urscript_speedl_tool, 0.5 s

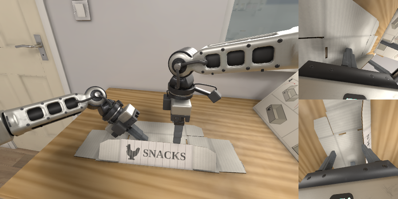R 84 291 342, 1 100 4, -12 4 -99, 81. L -18 347 357, 71 69 -10, 69 -72 -10, 0. Base. Camera 1143, 0 48 88, 100 0 0

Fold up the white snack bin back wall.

speedl(in_tool([0.001, -0.130, 0.063, -0.12, -0.01, 0.01]), a=5) # right
rq_move(69) # right
speedl(in_tool([-0.026, 0.038, -0.039, 0.01, 0.04, 0.00]), a=5) # left
rq_move(255) # left
set_base([0.000, 0.000, 0.000])
